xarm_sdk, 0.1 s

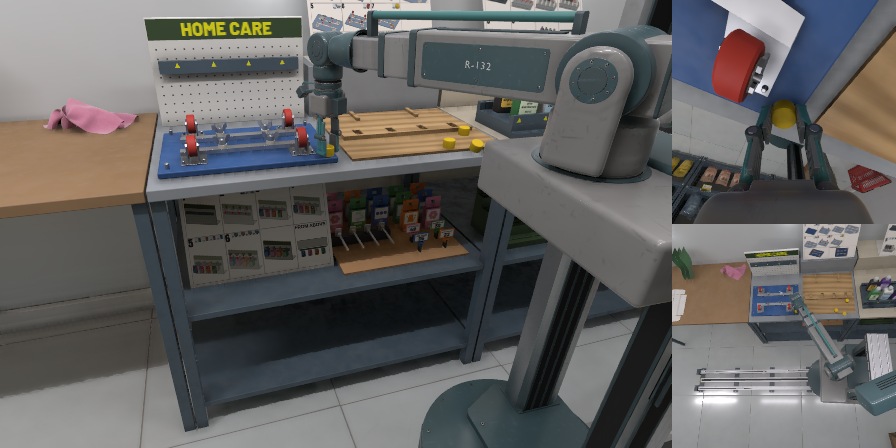R 332 -499 837, 0 0 -100, -86 -52 0, 30. Base. Camera 583 512 1202, -23 -84 -49, -97 25 1
arm.set_servo_cartesian([332.0, -499.2, 837.2, 179.8, 0.1, -58.8])
arm.set_gripper_position(263)
base.move(0.0, 0.0, 0.0)

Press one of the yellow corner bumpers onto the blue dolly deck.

arm.set_servo_cartesian([332.4, -500.1, 838.2, 179.9, 0.1, -58.8])
arm.set_gripper_position(0)
base.move(-0.1, 0.0, 0.0)
